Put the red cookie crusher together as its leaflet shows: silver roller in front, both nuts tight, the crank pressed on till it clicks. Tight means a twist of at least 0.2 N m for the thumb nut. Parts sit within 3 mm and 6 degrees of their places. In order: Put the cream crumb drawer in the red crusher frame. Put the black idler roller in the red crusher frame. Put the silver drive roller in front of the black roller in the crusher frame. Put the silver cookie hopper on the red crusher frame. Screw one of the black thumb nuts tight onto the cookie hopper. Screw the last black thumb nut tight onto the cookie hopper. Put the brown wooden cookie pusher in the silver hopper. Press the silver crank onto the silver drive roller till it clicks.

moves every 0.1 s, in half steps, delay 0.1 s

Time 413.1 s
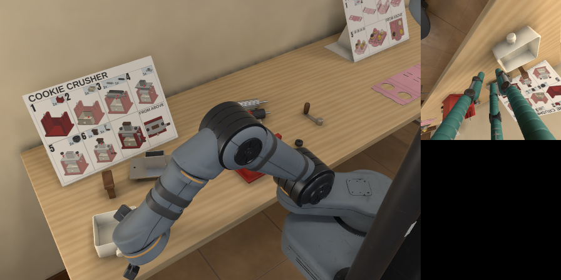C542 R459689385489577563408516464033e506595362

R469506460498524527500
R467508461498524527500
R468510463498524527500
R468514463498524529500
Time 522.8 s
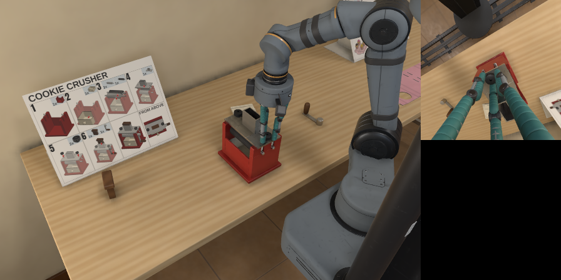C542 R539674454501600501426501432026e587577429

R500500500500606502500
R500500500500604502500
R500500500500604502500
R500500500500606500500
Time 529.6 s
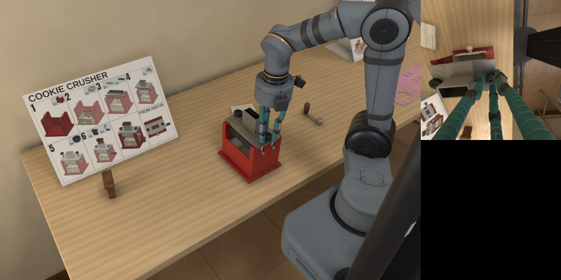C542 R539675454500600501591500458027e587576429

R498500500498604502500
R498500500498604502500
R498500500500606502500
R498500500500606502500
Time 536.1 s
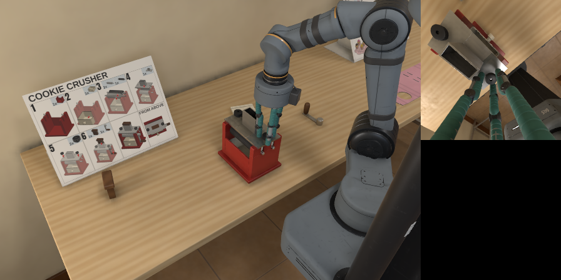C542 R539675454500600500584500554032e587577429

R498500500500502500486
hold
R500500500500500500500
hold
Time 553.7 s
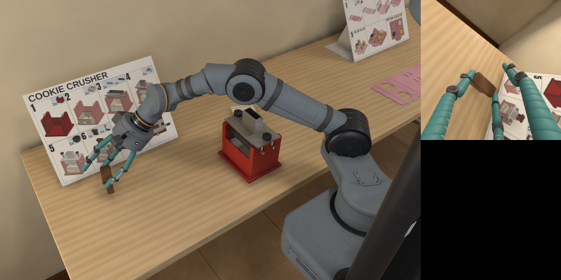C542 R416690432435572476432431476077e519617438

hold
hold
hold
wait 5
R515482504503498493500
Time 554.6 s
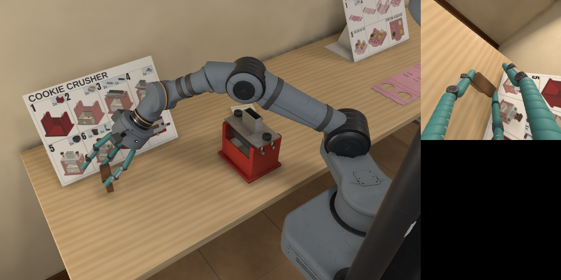C542 R416689432435572476432431476077e519616438

R532460509507496483500
R560446519510496474500
R581446526511494470500
R596446531513494468500
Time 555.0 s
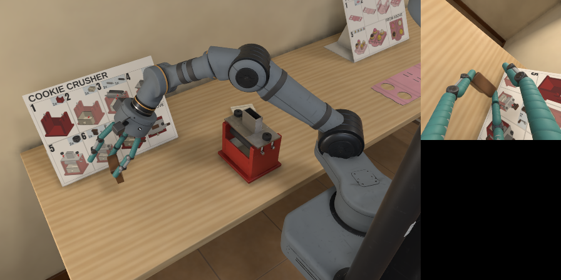C542 R425680434445581479425441471077e520607437

R600448533513494468500
R602450533511494470500
R602454533510492474500
R602456533507492479500
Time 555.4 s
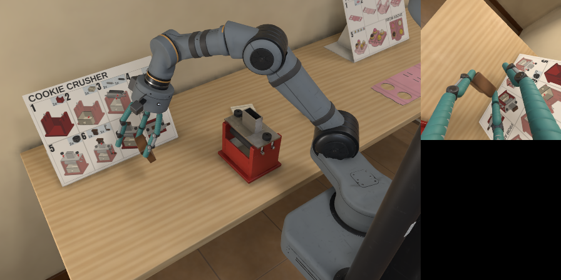C542 R446669441464592484416460463077e528595436

R605456534505494483500
R604456532504494489500
R604456530501494494500
R604458532498492498500
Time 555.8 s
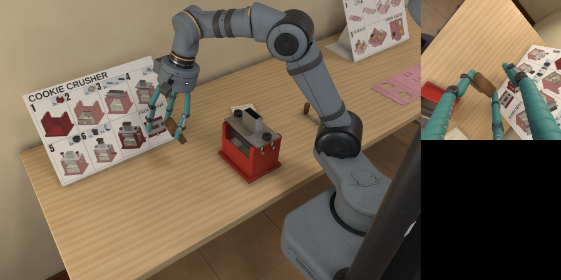C542 R467659448472595487415469457077e541587437

R605460534496492503500
R604462532493492509500e601482510
R604462530490494514500
R604464530487494518500
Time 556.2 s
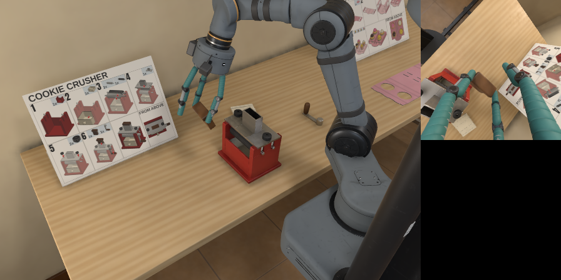C542 R489651455468593482419463454077e561581438

R602466531485492521500
R602468531483492523500
R600472531482494525500
R589482526484494525500
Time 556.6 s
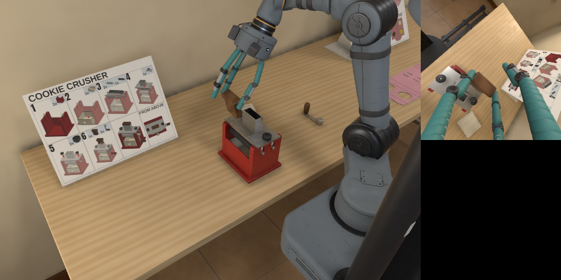C542 R510644461454584471430445455077e582579439

R574492523485494523500
R549504515488496516500
R528512508491498509500
R510510502
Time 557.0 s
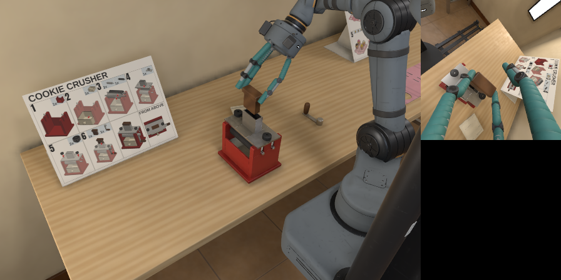C542 R524642466443572461441431459077e594580442

hold
R500500500
hold
hold
hold
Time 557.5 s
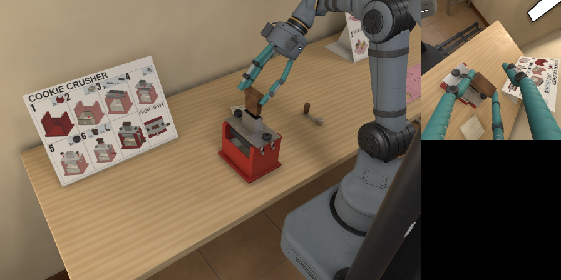C542 R525643466442572460441430460077e594580443

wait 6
R500506500
R500514500
R500516500
R502514500
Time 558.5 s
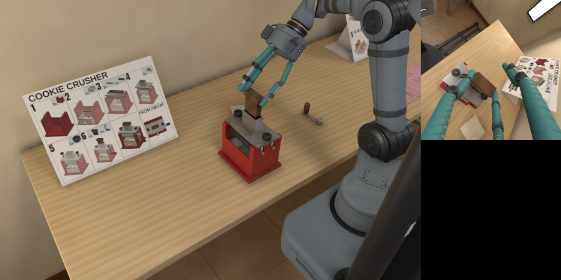C542 R525645466442571460441430460077e594580443

R502514502
R500512500
R500508500
hold
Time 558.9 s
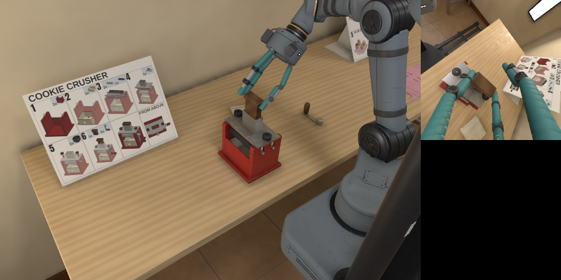C542 R525648466442571460441430460077e594581444

hold
hold
R500514500
R500530500
R500540500
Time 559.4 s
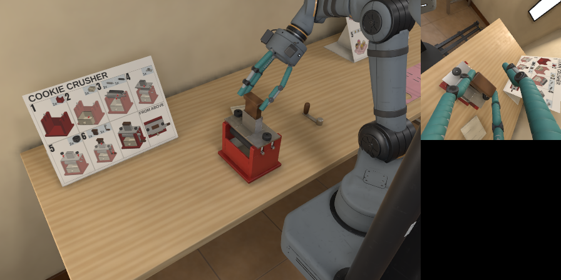C542 R525649466442572461441430460077e594581444

R500538500
R500532500
R500524500
hold
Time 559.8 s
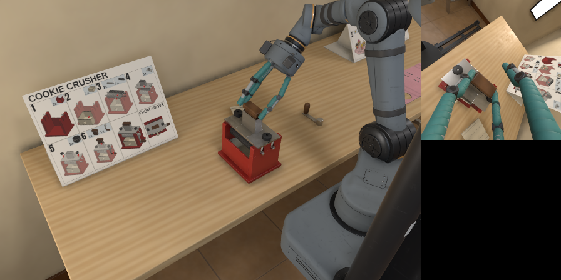C542 R525657466442571460441430460077e593582447

hold
R500500500
hold
R500502500500500500515
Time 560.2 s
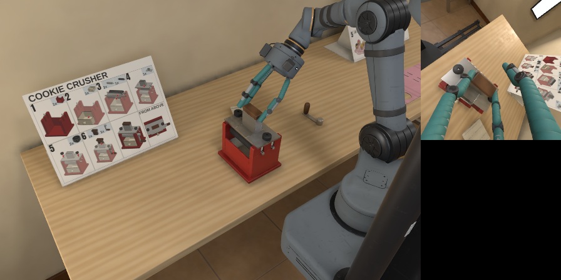C542 R525659466442572460441430460077e593582447

hold
hold
hold
hold
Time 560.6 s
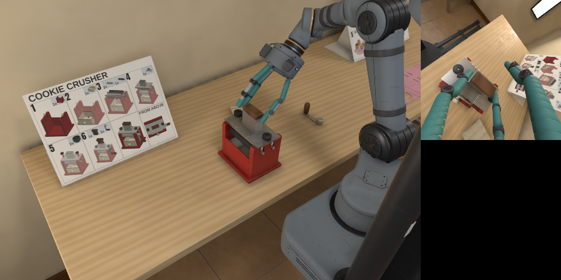C542 R525659466442572460441430460091e593582447

hold
R514482510
R532468521500502500460
R560476535502514502460
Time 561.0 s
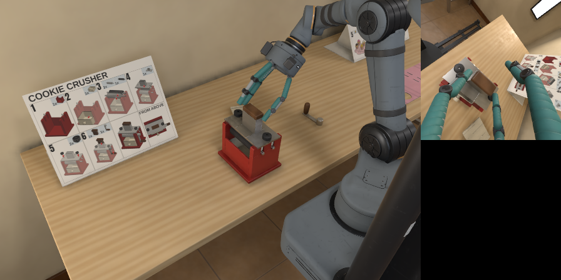C542 R527657467442572461441430460092e593582447

R583498542505528503460
R594520542503536504460
R594534542503538506463
R589544541503538506500
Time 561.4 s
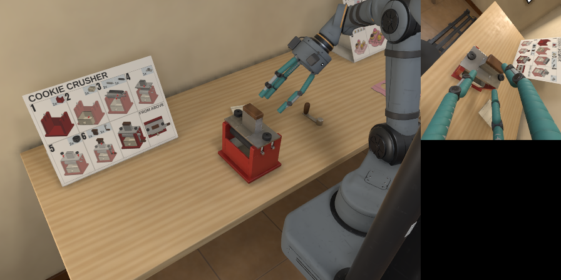C542 R544657476434571475435429471067e604580442

R591548540503538506500
R591550538503538508500e562512494
R591552538504536510500
R591552536504536510500
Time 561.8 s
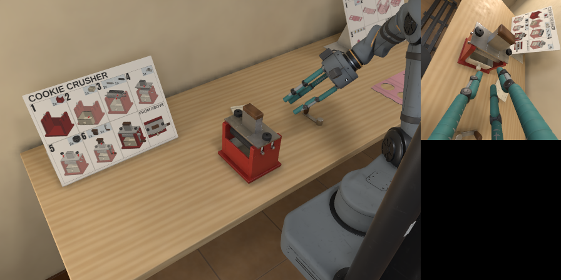C542 R563668484425567497434426488043e617582440

R587554541502536510500
R585556541502536512500
R585558541502536514500
R585560539500536514500
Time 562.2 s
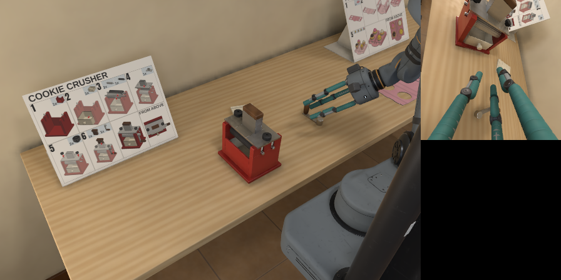C542 R582680493421559518441420504043e630587444

R583560540500536514500
R580562542502534516500e571562539
R574562543503532518500e570568544
R557560544501530516500
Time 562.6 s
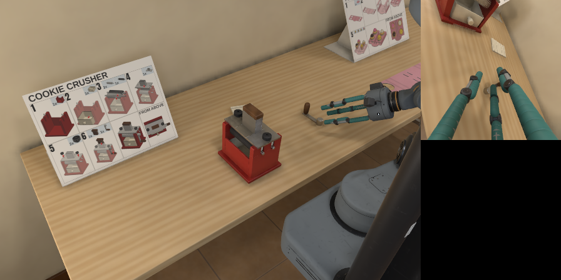C542 R600693502422549538454413517043e646600452

R541550540500524514500
R521536529502516510500
R503522520501510504500
R496510511500506500500
